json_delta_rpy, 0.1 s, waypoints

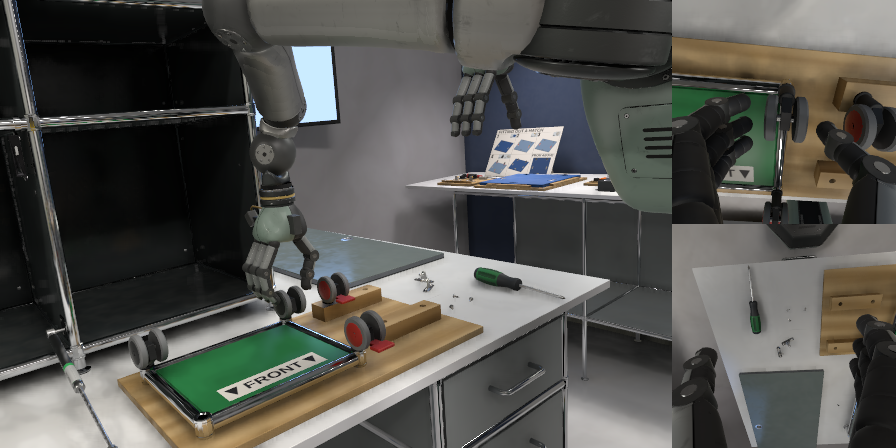R 455 -169 345, 0 0 -100, 0 100 0, 126, tips 0 -75 145, 23 74 147, 0 74 147, -23 74 147. L 634 188 100, 1 0 -100, 0 -100 0, 61, tips 0 41 145, 23 -39 146, 0 -38 147, -23 -38 147. Base. Camera -124 651 371, 78 -60 -19, -62 -78 -9

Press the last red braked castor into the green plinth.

{"right": {"position": {"x": -0.4, "y": 0.2, "z": 0.1}, "rotation": {"roll": 0.0, "pitch": -0.1, "yaw": 0.0}}, "left": {"position": {"x": -0.6, "y": -8.0, "z": 36.1}, "rotation": {"roll": -0.5, "pitch": 0.0, "yaw": 0.0}, "grip": 0.49, "thumb": {"thumb_x": 0.0, "thumb_y": -0.2, "thumb_z": 0.4}, "index": {"index_x": 0.0, "index_y": -0.6, "index_z": -0.2}, "middle": {"middle_x": 0.0, "middle_y": -1.0, "middle_z": 0.0}, "ring": {"ring_x": 0.0, "ring_y": 0.2, "ring_z": 0.0}}, "base": {"forward": -0.2, "left": 0.3, "turn_left": 0.0}}
